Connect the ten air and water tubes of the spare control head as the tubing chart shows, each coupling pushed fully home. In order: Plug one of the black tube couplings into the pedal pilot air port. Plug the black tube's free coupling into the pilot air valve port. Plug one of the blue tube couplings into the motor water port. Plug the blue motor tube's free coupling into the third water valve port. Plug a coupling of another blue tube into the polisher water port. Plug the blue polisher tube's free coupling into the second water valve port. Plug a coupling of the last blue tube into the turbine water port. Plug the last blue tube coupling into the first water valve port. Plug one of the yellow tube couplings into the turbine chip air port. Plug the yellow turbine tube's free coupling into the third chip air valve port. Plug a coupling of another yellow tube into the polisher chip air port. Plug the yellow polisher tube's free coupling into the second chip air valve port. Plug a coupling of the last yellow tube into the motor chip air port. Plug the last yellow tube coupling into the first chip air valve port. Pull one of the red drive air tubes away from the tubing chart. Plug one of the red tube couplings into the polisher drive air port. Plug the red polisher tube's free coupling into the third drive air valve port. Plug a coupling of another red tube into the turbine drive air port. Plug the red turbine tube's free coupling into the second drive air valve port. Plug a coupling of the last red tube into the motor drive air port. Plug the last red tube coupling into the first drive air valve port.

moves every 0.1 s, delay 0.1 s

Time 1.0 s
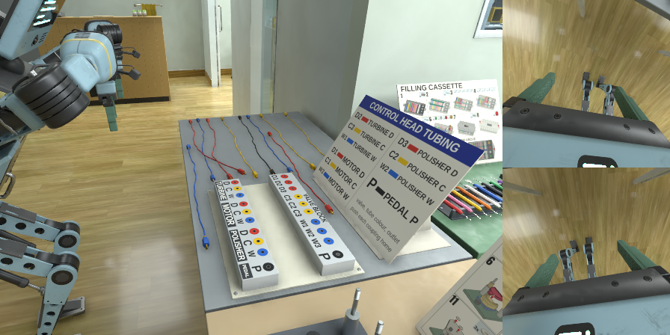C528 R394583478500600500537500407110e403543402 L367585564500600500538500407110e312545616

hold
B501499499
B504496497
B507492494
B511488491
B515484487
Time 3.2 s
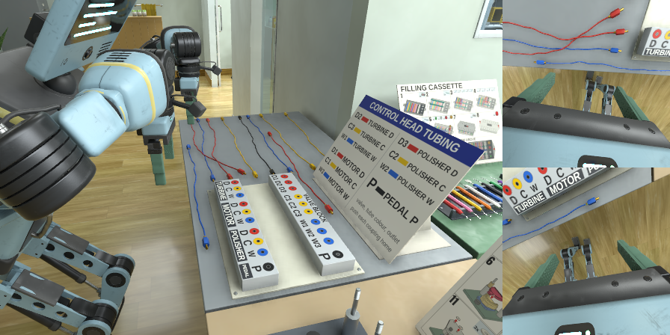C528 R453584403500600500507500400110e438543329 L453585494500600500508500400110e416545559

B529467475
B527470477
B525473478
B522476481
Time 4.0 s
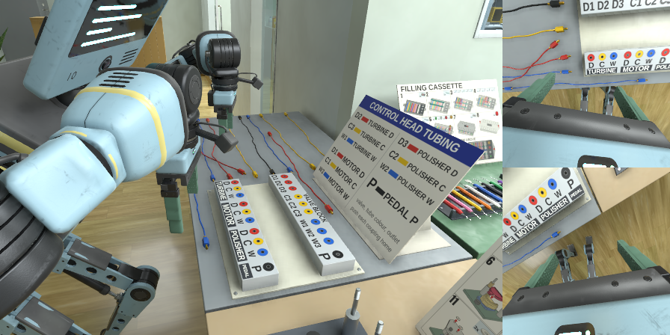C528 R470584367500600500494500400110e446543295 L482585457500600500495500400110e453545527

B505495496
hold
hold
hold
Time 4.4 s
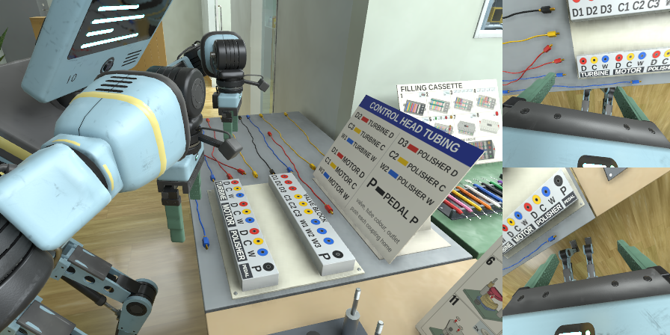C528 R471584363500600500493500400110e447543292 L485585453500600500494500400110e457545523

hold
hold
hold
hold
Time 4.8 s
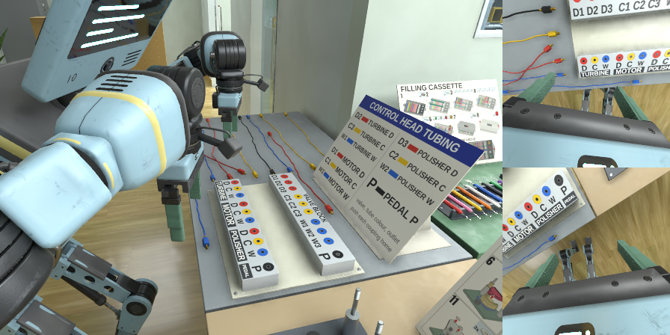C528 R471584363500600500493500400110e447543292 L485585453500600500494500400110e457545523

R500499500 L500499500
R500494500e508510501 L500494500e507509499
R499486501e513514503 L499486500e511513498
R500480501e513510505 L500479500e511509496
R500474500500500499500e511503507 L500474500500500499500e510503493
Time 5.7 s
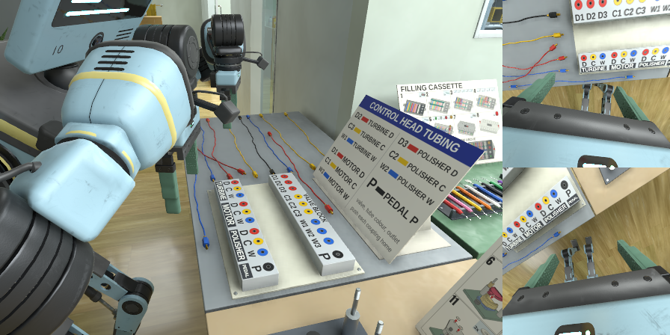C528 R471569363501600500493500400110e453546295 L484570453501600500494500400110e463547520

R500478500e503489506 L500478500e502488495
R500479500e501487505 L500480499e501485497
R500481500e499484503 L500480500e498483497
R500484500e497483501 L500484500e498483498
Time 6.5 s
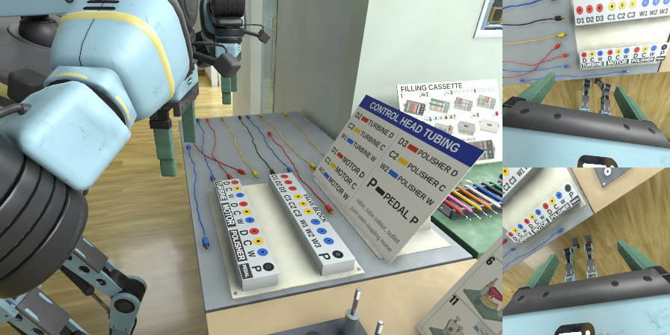C528 R471555363500600500493500400110e453535297 L485556453500600500494500400110e462536518

hold
hold
hold
L499500500
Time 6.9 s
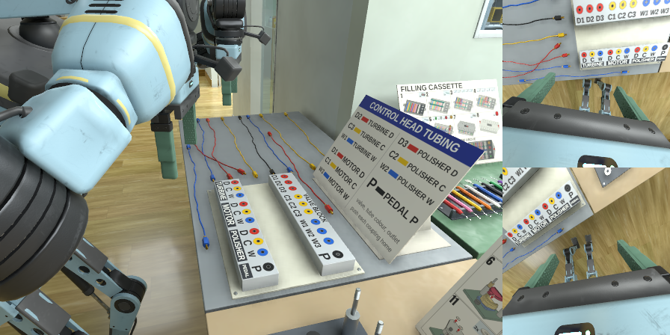C528 R471555363500600500493500400110e453535297 L485557453500600500494500400110e463536518

L498500498499499501500
L497501496497498503500
L495502494495497504500
L493502492494495505500
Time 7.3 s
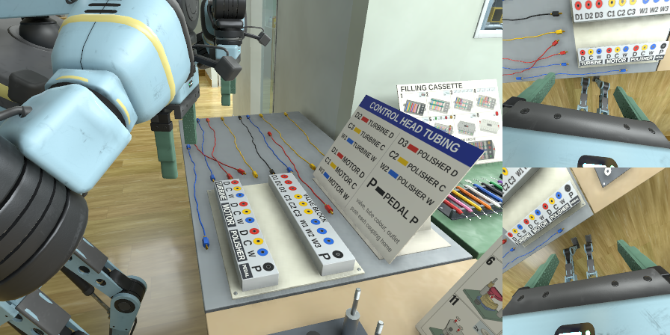C528 R471555363500600500493500400110e453535297 L484557452497600497496497400110e463537518

L490501490493494506500
L489501488492493508500
L487500486490492510500
L485499485489491512500e497504504
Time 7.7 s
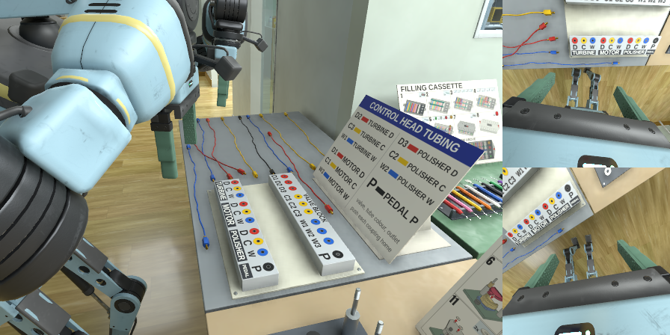C528 R471555363500600500493500400110e453535297 L479558447488598486506487401110e462539519

L483497483489490514500
L482495482488488516500
L482492482488487518500
L481487481488486521500
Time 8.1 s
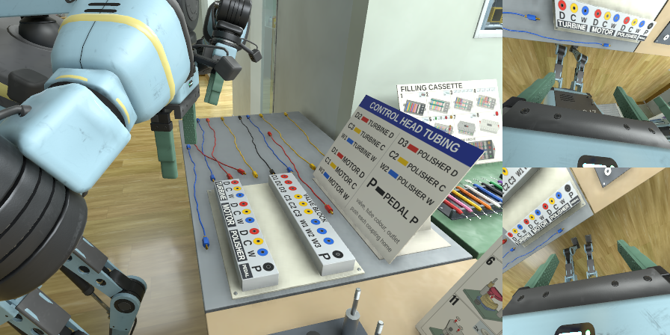C528 R471555363500600500493500400110e453535297 L472556440471590467526474407110e461542521

L480482481488485524500
L481478481488484527500
L483474482489483530500
L486469484489483533500
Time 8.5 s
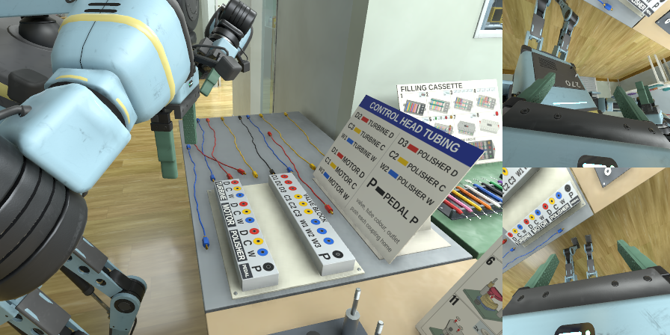C528 R471555363500600500493500400110e453535297 L464548432452568444556475421110e460547523

L489464487490484536500
L494460490491484540500
L500456494492485543500
L506454498493487545500
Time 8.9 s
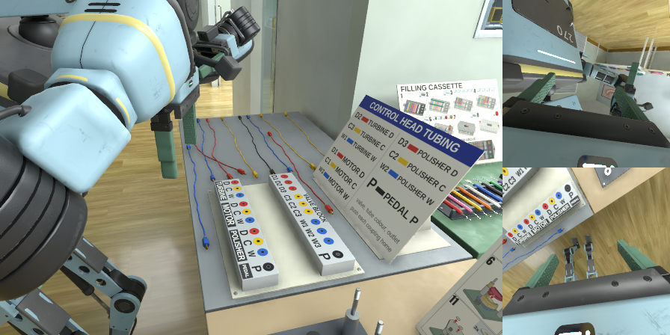C528 R471555363500600500493500400110e453535297 L460532427441529424580505440110e457552526

L514452502493489549500
L522453506494491552500
L530456511494493554500
L537460516494496556500e489515508
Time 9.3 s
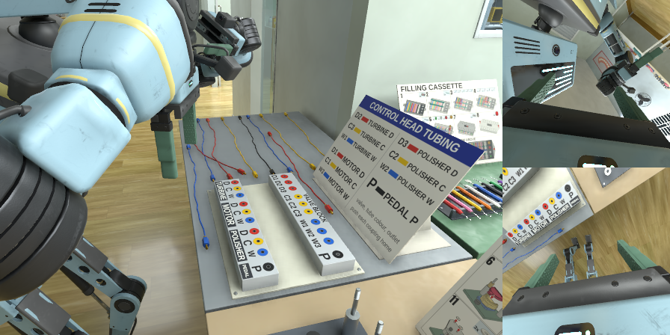C528 R471555363500600500493500400110e453535297 L467512428450482415565557450110e453556530

L544466520493499558500e489516507
L550473524492502559500e488513508
L555482528490504560500e487512508
L558493530489506561500e487513507
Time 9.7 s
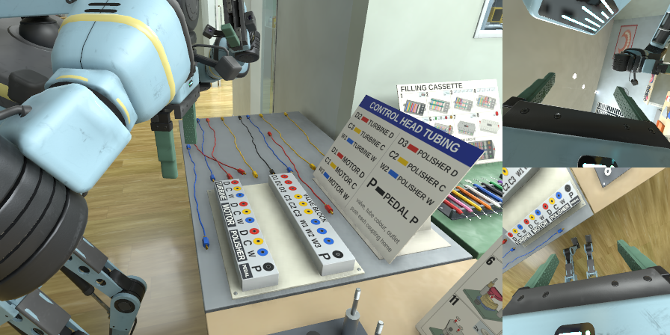C528 R471555363500600500493500400110e453535297 L486499437484444418501583444110e449561533

L559503531487509561500e487511507
L558514531485511560500
L556525530483511560500
L552535529481512560500
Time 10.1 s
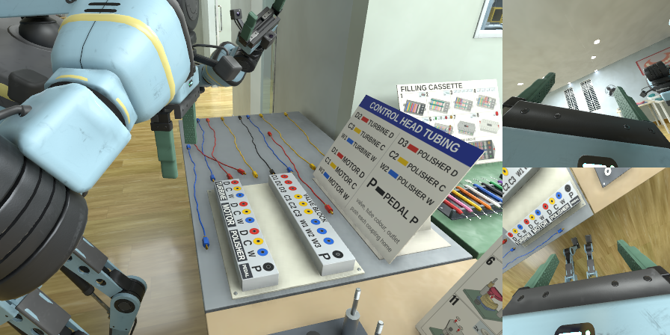C528 R471555363500600500493500400110e453535297 L511501450530436429432539437110e443565536

L546543527479512560500
L542552526478511561500
L534555523480508557500
L528556521483505554500e491504504
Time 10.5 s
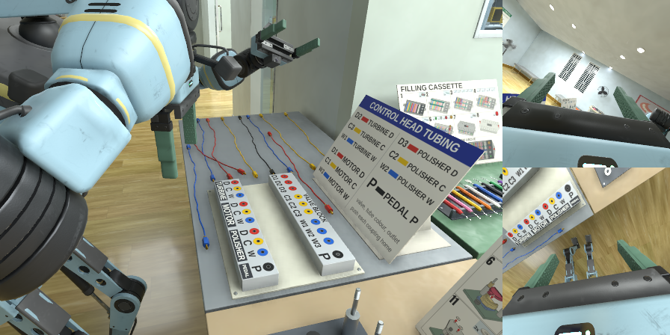C528 R471555363500600500493500400110e453535297 L531521461566461436426452452110e437567540

L520553520486503548500
L513548519489500543500
L507546518491499540500e497499502
L501541517492499538500e498499502
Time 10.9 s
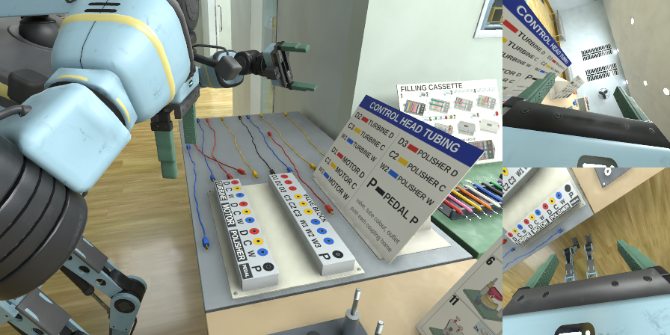C528 R471555363500600500493500400110e453535297 L538543469578500438476408469110e434568542

L495539516493499536500e498497502
L489536515493498535500e498496502
L485532514493498533500e498497502
L481529512494498532500e498497502
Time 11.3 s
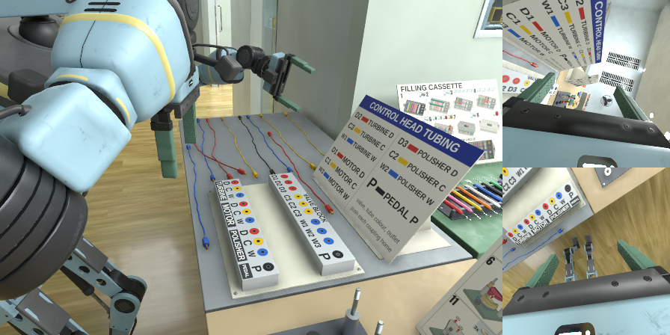C528 R471555363500600500493500400110e453535297 L536559476570534437527406480110e432567543

L478525512494499531500e499498501
L476521511495499530500e499497501
L474519510496499529500e498497502
L473514509497499526500e498497502
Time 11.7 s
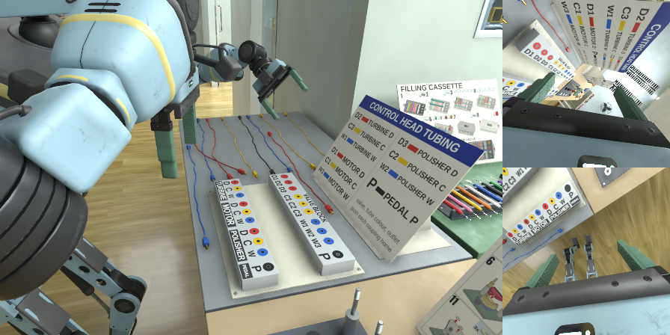C528 R471555363500600500493500400110e453535297 L526569481550556434567426488110e431566543

L473512509497499525500e499498501
L473509509497499523500e499498501
L474506508498500521500e499498501
L475504508498500520500e499498501
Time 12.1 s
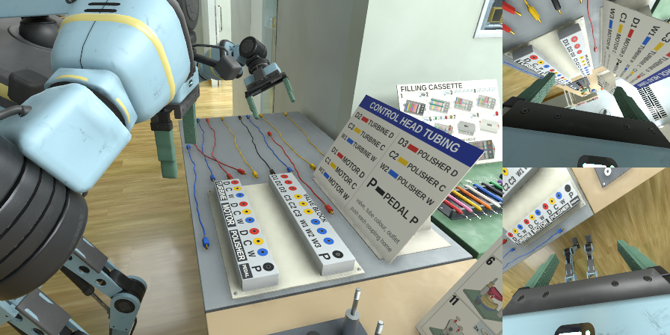C528 R471555363500600500493500400110e453535297 L514574485529568432588454492110e430565544

L476502508499500518500e499498501
L478502508500501517500e500499500
L480500507500501515500e500499500
L482499506499501513500e498499501
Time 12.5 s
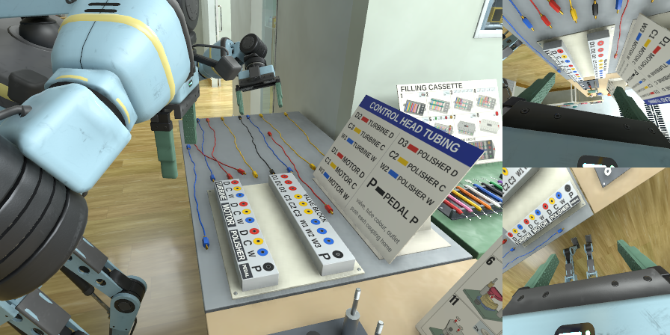C528 R471555363500600500493500400110e453535297 L505575488510572431597479491110e430564545

L484499506500500511500e499499501
L486499506500501509500
L488499505500501508500
L491499503500501506500
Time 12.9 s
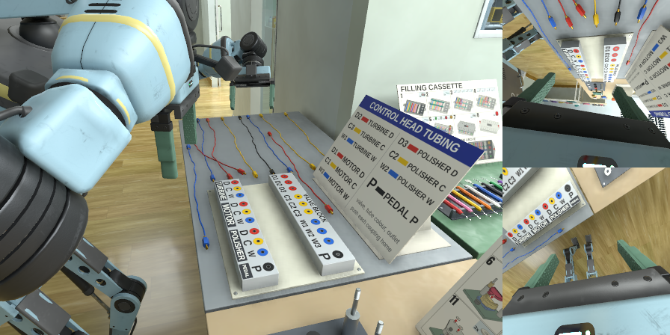C528 R471555363500600500493500400110e453535297 L498574491498572431599494491110e429563545

L494499502500500505500
L496499502
L498500501501500501500
hold
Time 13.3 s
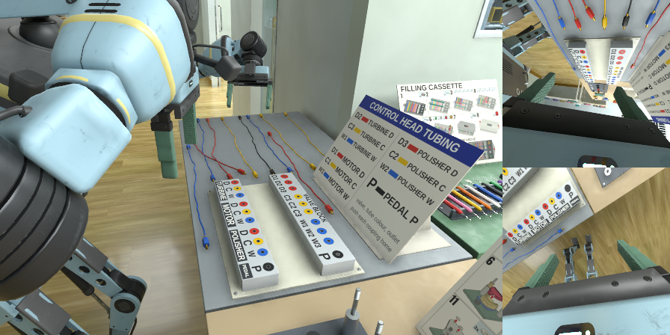C528 R471555363500600500493500400110e453535297 L495574492494572431600500491110e429563546

hold
hold
R497500496 L503510504499500500460
R494500490e491494490 L507522509498498500460
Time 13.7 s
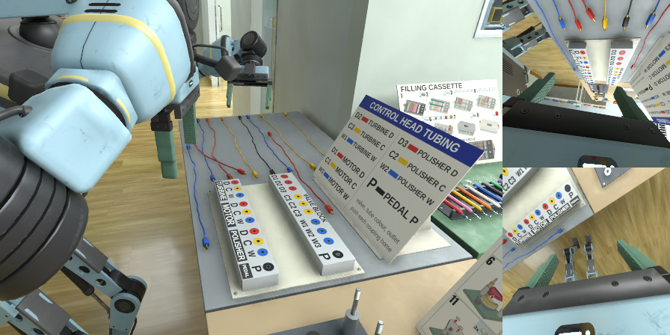C528 R471555363500600500493500400110e453535297 L496574492494573432600500490107e429563546

R490500480e480488478 L510534513496494501460
R486500472e470484470 L512542516494490500460
R481500465e461485464 L516551516492486500460
R478499460e454485464 L520556514491484499466
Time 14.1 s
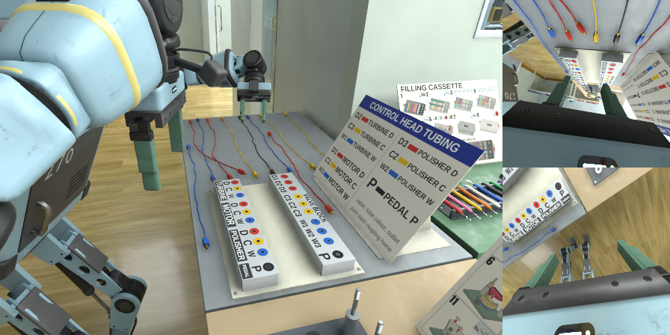C528 R466556354500600500493500400110e445531288 L501590498501567426600500501050e425566547

R478499457e450487467 L522554509492485499500
R478500457e453499471 L522549503493487499500
R478499458 L519539499495491499500
R478500457 L515530497498495499500
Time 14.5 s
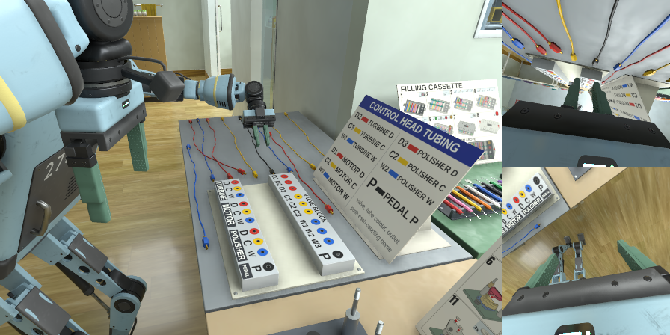C528 R456555336501600500493500400110e424527274 L510612501517558420598501522023e423574545

R477500457 L509515498
R478500459 L503504499500499500500
R482500467
R487500475e472506494
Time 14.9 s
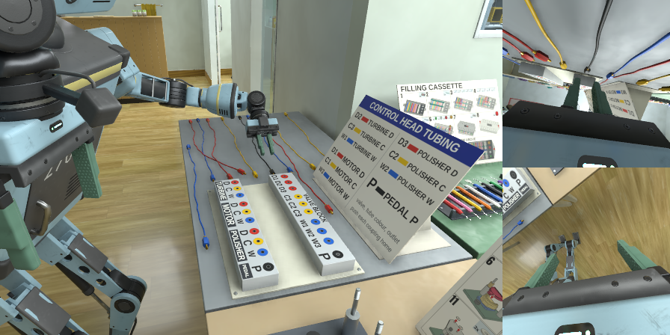C528 R447555318501600501493501400110e405535265 L513618500520557420597501524023e425579542

R490500480e475502496
R492500484e479500498
R494500488e484500499
R497500493
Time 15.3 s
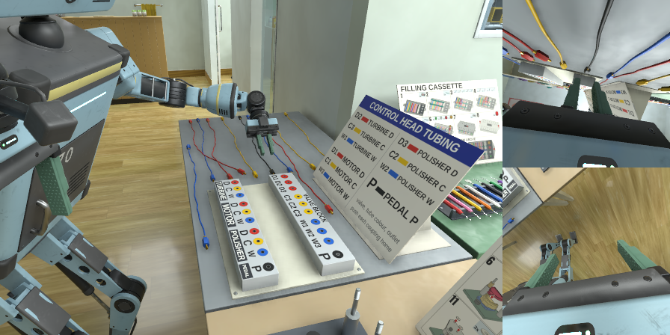C528 R443555310500600500493500400110e394537263 L513618500520557420597500525023e425579542

hold
R500500500
hold
L500501498
L503505489
